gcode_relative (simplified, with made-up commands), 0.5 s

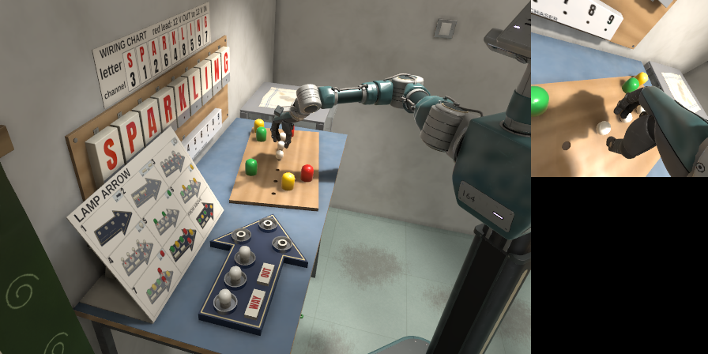R 242 -675 90, 1 0 -100, 15 -99 0, 40, tips 15 19 124, 23 74 126, 6 74 126, -10 40 66, -21 39 59. Base. Camera 840 417 758, -37 -75 -55, -90 43 3

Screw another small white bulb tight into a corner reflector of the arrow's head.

G91 G1 X2.5 Y-0.2 Z0.2 A0.0 B0.0 C0.0 S40.5
